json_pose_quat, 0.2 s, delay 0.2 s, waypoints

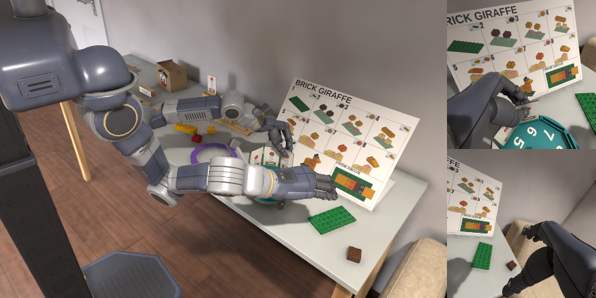R 399 -470 198, 49 -4 -87, 77 -45 45, 96, tips 15 -12 123, 21 106 124, 4 106 125, -13 107 122, -28 104 102. L 580 -259 121, 10 -51 -85, -99 -7 -8, 0, tips 15 -39 124, 24 -51 125, 6 -53 125, -10 -43 56, -22 -41 51. Camera -80 -779 710, 50 64 -58, 79 -61 1
{"right": {"position": [0.399, -0.470, 0.198], "rotation": [0.149, 0.826, 0.503, 0.205], "gripper": 0.096, "thumb": [0.015, -0.012, 0.123], "index": [0.021, 0.106, 0.124], "middle": [0.004, 0.106, 0.125], "ring": [-0.013, 0.107, 0.122], "little": [-0.028, 0.104, 0.102]}, "left": {"position": [0.580, -0.259, 0.121], "rotation": [0.156, 0.696, -0.665, 0.222], "gripper": 0.000, "thumb": [0.015, -0.039, 0.124], "index": [0.024, -0.051, 0.125], "middle": [0.006, -0.053, 0.125], "ring": [-0.010, -0.043, 0.056], "little": [-0.022, -0.041, 0.051]}}

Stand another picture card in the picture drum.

{"right": {"rotation": [0.146, 0.826, 0.503, 0.208]}, "left": {"position": [0.574, -0.241, 0.121], "rotation": [0.110, 0.783, -0.563, 0.240], "thumb": [0.017, -0.055, 0.118], "index": [0.021, -0.042, 0.122], "middle": [0.005, -0.046, 0.122], "little": [-0.021, -0.040, 0.052]}}
